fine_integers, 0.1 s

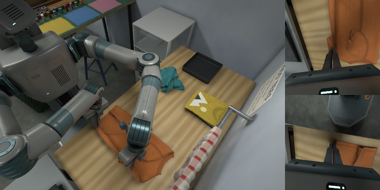R 410 25 818, 1 -24 -97, -6 97 -24, 4. L 704 21 873, 3 -26 -96, -6 96 -26, 5. Base. Camera 844 -40 1608, -41 40 -82, 70 71 0
41010,2549,81782,-972,31161,-3861,429,70402,2081,87348,-1003,30940,-4126,465,0,0,0

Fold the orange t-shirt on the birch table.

40936,4121,82074,-946,30873,-5203,558,70053,6778,88005,-1019,30731,-5665,610,0,-1,0
